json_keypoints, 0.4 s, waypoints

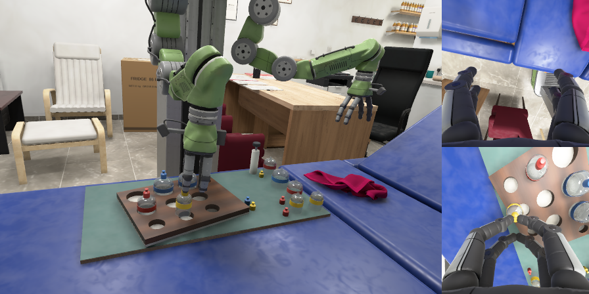R 516 -311 827, -2 -7 -100, -90 43 -1, 3, tips 19 -9 146, 18 10 146, -18 7 146, -18 -4 146. L 375 469 886, 0 0 -100, 0 -100 0, 126, tips 18 74 147, 18 -74 147, -18 -74 147, -18 74 147. Base. Camera 1024 -590 1134, -78 53 -34, 54 84 7
{"right": {"points": [518.6, -302.1, 947.1, 526.4, -315.7, 827.5, 505.6, -305.8, 827.3], "thumb": [18.6, -8.9, 145.8], "index": [18.4, 10.1, 145.8], "middle": [-18.4, 6.7, 145.7], "ring": [-18.4, -3.8, 145.7]}, "left": {"points": [375.6, 468.9, 1006.4, 375.4, 395.8, 886.5, 375.5, 541.9, 886.4], "thumb": [18.4, 74.0, 146.6], "index": [18.4, -74.1, 146.5], "middle": [-18.4, -74.1, 146.5], "ring": [-18.4, 74.1, 146.5]}, "base": [0.0, 0.0, 0.000]}

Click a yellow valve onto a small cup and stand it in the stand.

{"right": {"points": [504.2, -344.7, 930.5, 509.0, -364.2, 811.7, 489.8, -358.9, 811.8], "thumb": [18.6, 3.0, 140.2], "index": [18.4, -8.8, 136.8], "middle": [-18.4, -11.1, 136.8], "ring": [-18.4, 14.0, 135.8]}, "left": {"points": [375.9, 468.8, 1006.3, 375.6, 395.7, 886.4, 375.7, 541.8, 886.3]}, "base": [0.0, -0.1, 0.000]}
